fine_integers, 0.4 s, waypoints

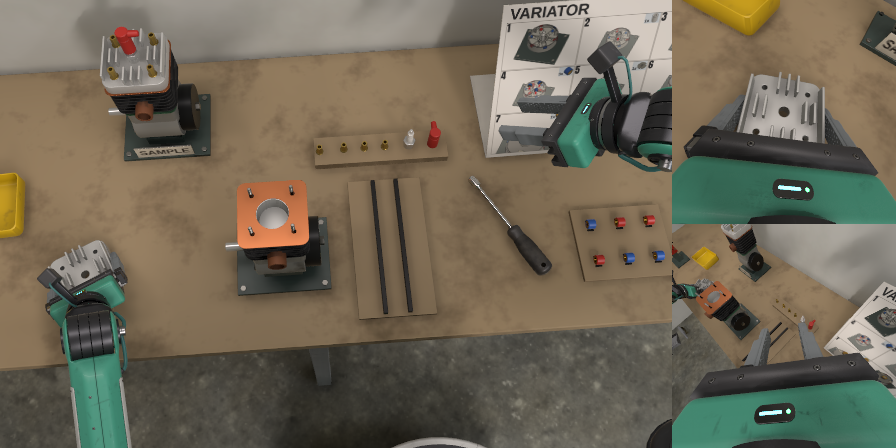R 542 -362 363, 71 28 -64, 37 -93 0, 42. L 840 286 11, 77 -6 -64, -7 -100 1, 106. Base. Camera 305 87 1113, 31 -20 -93, -55 -83 -1
54231,-36238,36313,-26663,-5069,-12399,4186,83998,28558,1059,28123,-908,13193,10563,0,0,0

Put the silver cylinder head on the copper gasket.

54293,-36230,36288,-26663,-5069,-12400,4186,83889,28596,2572,28121,-916,13194,9577,-1,-10,3
